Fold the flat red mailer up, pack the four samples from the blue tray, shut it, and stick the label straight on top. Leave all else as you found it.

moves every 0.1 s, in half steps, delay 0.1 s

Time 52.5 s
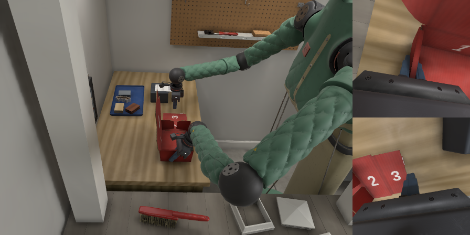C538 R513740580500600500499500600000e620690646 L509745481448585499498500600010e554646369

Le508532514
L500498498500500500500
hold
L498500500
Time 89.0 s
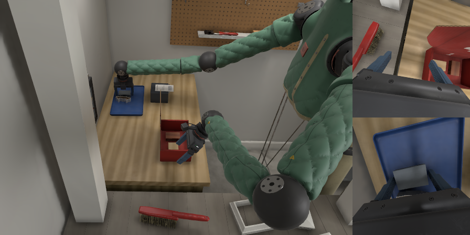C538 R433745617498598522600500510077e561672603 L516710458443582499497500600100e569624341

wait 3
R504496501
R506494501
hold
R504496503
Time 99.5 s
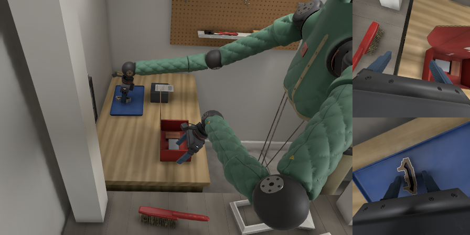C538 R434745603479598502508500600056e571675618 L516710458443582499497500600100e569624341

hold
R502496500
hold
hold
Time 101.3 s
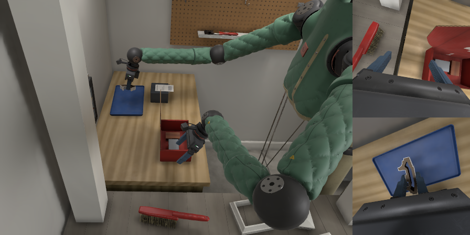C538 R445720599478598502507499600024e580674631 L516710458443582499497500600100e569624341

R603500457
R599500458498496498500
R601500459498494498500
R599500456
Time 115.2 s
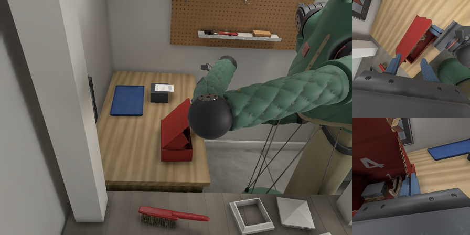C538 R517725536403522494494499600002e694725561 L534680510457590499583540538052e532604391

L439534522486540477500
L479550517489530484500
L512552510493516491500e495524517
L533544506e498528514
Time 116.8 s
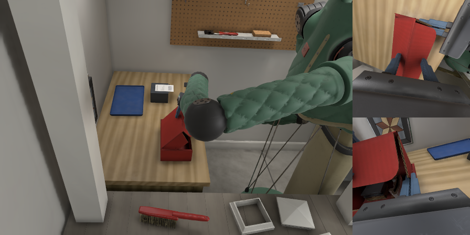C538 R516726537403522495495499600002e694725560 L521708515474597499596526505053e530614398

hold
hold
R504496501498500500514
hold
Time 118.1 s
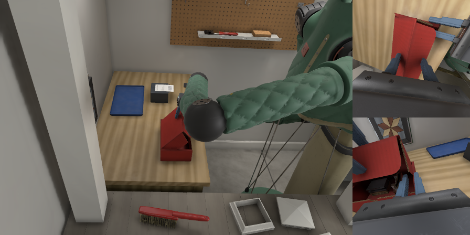C538 R523724537403523495495500600016e702723562 L521709515474597499596526505053e531614398

R492492547475476467484e435498649
R474494542481472460500e402496655
R462494532486470455500e370486662
R449494515494470454500
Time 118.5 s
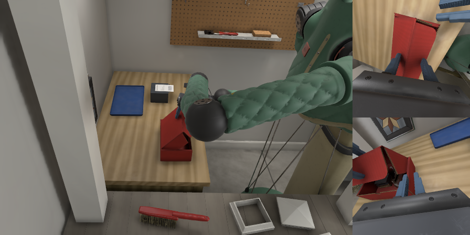C538 R525722546413542474480519596006e693722592 L521709515474597498596526505053e531615398

R438494505500470453500
R433496498504470454500
R434496496504472456500
R432494496504470454500
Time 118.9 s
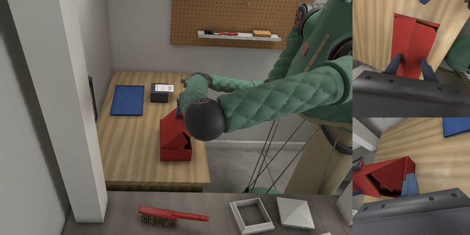C538 R512722548439567457469530590000e659716617 L521709515474597498596526505053e531614398

R432494496504470454500
R430494494504470454500e325458490
R434498484506470454500e333458467
R434500468506470454500
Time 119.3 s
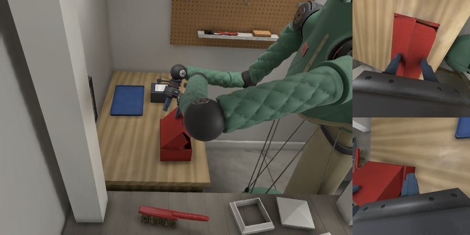C538 R497722548476583449462540583000e624708622 L521709515474597498596526505053e531614398

R445506446507474461500
R460514424507480473500
R473520408505484483500 L504498499
R482522405504486487500
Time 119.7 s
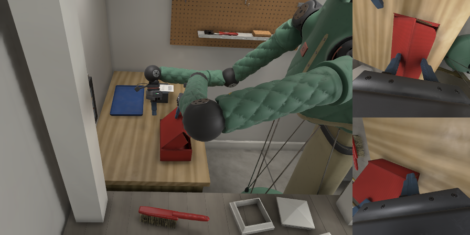C538 R484724537510587451458548577000e595700610 L521709516474597498596526505053e531614398

R491524411506488487500
R507532422506490489500
R518530446503494492500
R513516474
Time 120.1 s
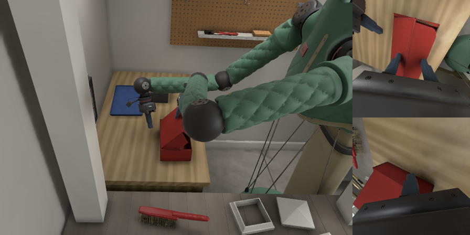C538 R482730518523587456456550575000e584698596 L521709516474597499596526505053e530614398

hold
hold
R524500500500498500500
R545504498500496500500
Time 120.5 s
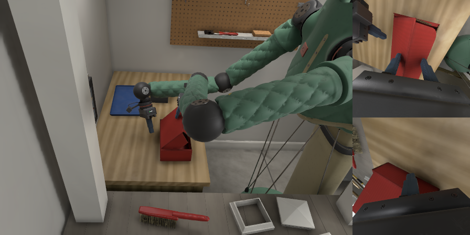C538 R484733515525587457456550575000e584699593 L521709515474597499596526505053e531614398

R543504497
R526498501 L500502498
R512496500 L494512499
L490526500
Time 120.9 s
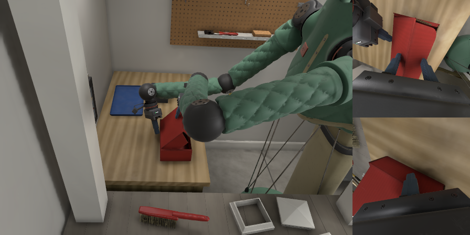C538 R491734515526587457455550574000e589702596 L521709515474597499596526505053e531614398

L496538499499500504500
L508542501501500508500e500524512
L514542500499500516500e500530520
L516538501498500522500e500532520
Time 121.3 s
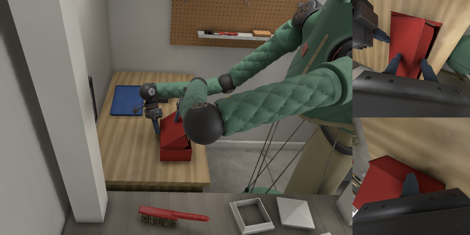C538 R491734515526587457455550574000e589702596 L521716515472596498596528505053e531618399

L518534501500500522500
L518530501500500522500
L512516500500500514500
hold
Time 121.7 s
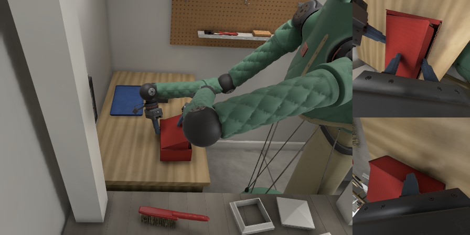C538 R492734515526587457455550574000e589702596 L524723516456590498590544505054e531624403

L502500500
L502500500
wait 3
R502498498
hold
hold
R504496499 L510500500500500498527
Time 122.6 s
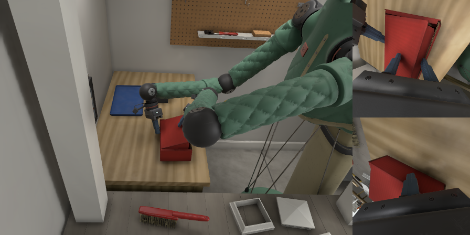C538 R492734515526587457455550574000e589702596 L524724516454589498589546505053e531625403

L518502501501500496500
L522502502499500494500
L524502502499500494500
L520510501502500488500
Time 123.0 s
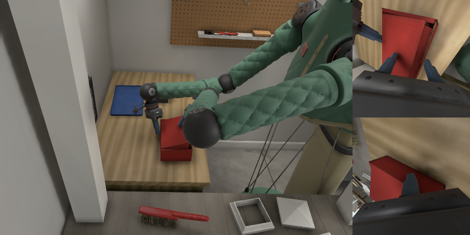C538 R492734515526587457455550574000e590702596 L527724516456590498590544505071e531626404

L516524499501500480500
L513530498502500478500e505512495
R500498498 L508530499502500478500e505512497
L504524499500500486500e502508498
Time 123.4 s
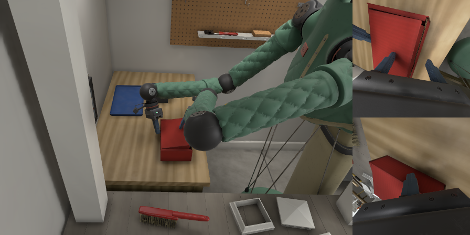C538 R492734515526587457455550574000e590702596 L530729516467595498594533505081e532628403

L502516498e502510502
L504508501500500498500
hold
hold
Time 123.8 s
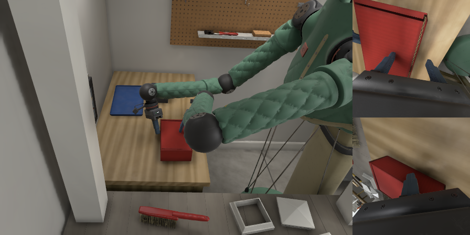C538 R492734515526587457455550574000e589702596 L531732516473596498596527505081e532630402

hold
R493456517 L502460498
R488418536500504500528e473470528 L497422495501500496460
R505422562496520501500e509484554 L473418481502494488460
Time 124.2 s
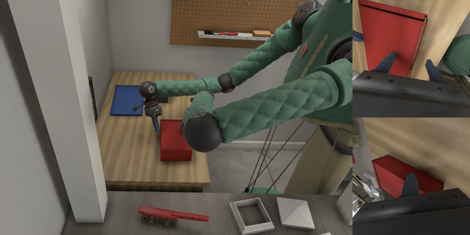C538 R490728517526587457455550574000e589702597 L531727516474596499596526505080e532628402

R531454580490538500500 L452444463504486478460
R545472591488546500500 L439460453505484472460
R547476593488546500500 L430468447505482470460
R549478592488546500500 L428474447505482470465e516488456
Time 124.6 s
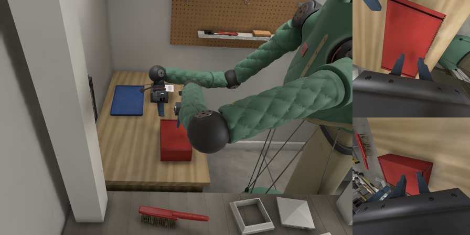C538 R495719532514584448473554580028e600703611 L522717510487599499598513513035e534619391

R549478592488546500500 L426476446507482471500e514492464
R547480591488546500500 L428474447507482473500e510496475
R547480593490546500500 L436476450504484474500
R546480595490546498500 L461484469503490482500
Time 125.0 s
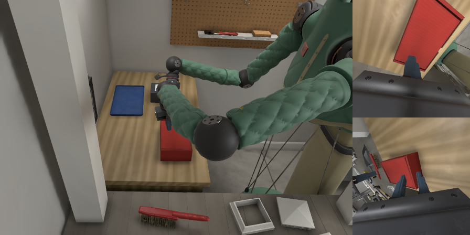C538 R506714554492578438504562578028e624708622 L504711497511599504595488528000e537616382

R544482597488548500500e599512517 L488494488
R539488600486554500500e604518500
R531492601486558500500e598520487
R522500605486564502500e595522470
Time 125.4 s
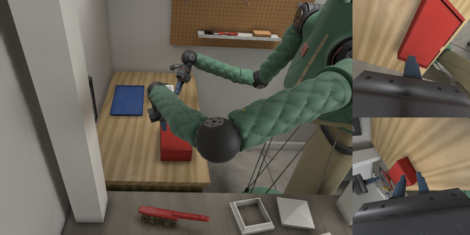C538 R515711576468573439532569565028e648711627 L500710495517598506593482531000e538616380

R516508604484568501500e584526452
R512510606484572499500e572530437
R508512605484572499500
R505516598484572501500
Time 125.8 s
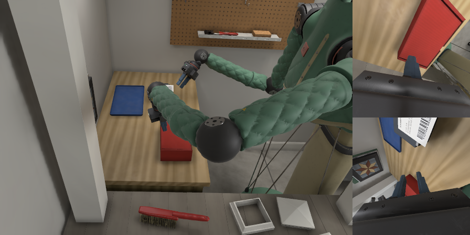C538 R518712600441566454558575533028e669716619 L500710494516598506593483531000e538616380

R501526587484568501500
R485554560490546500500
R472572530
R476554512
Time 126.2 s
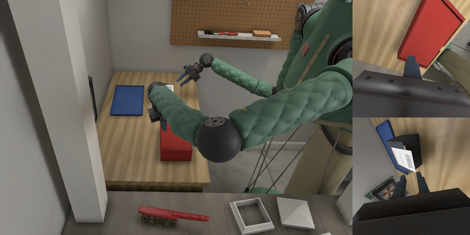C538 R518719615427563474564576502028e676721602 L500710494516598506593483531000e538616380

R491518503
hold
hold
R503496496
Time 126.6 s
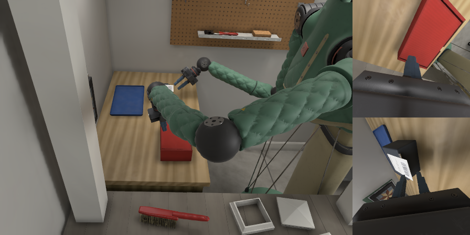C538 R514726617426563475564576501028e674722601 L500710495517598505593483531000e538616381

hold
R501498496 L501498496
R499498496 L501496494
hold
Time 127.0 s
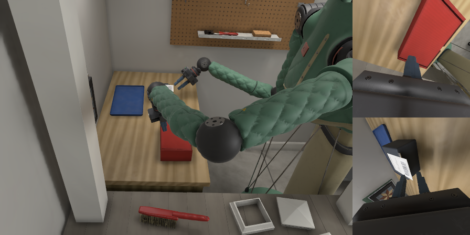C538 R514726617426563475564576501028e674722601 L500710494516598505594483531000e538616380

hold
hold
R480508499
R457520501500498500500
R455514500
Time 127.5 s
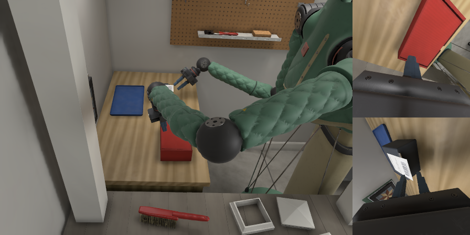C538 R513727617426563475564576501028e673722601 L500709494516598505593483531000e538616380

R470500499500498500492
R484482497
R496470497502500500482 L504496499
R500468498
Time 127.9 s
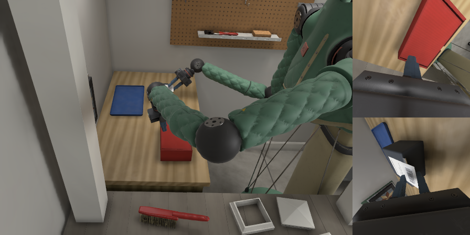C538 R505728617427563473565576502021e665722602 L500710494517598505593483531000e538616380

R498478500500500500490
R500490500
R502498498
R504502499
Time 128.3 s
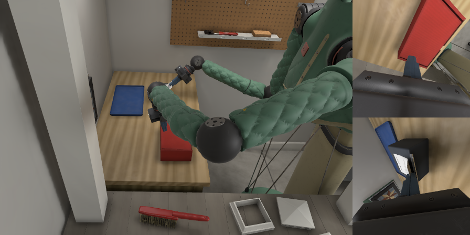C538 R505724617427563474565576502000e664722603 L500709494516598505594483531000e538616380

hold
hold
hold
hold
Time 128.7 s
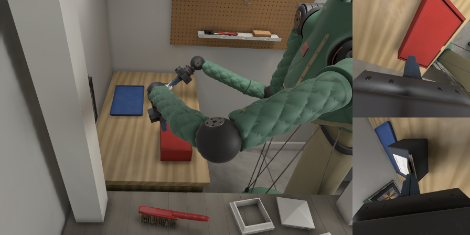C538 R505725617427563474565576502000e665722603 L500710494516598505593483531000e538616380

hold
R504496501
hold
hold
R502474500
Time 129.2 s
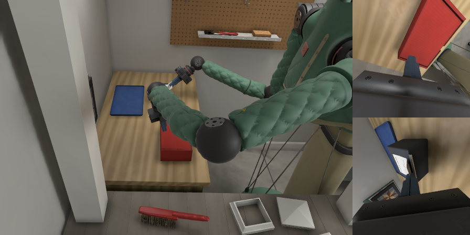C538 R505725617427563474565576502000e665722603 L500710494516598505593483531000e538616380

R498450498
R493424491
R492412474
R499434439500500502500
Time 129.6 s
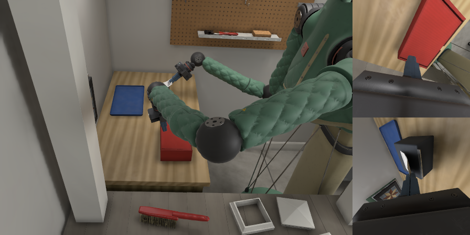C538 R504716617427563474565576502000e662721605 L500710494516598505593483531000e538616380

R508468408499500504500
R513490391499500506500
R515494389
R515498391501498504500
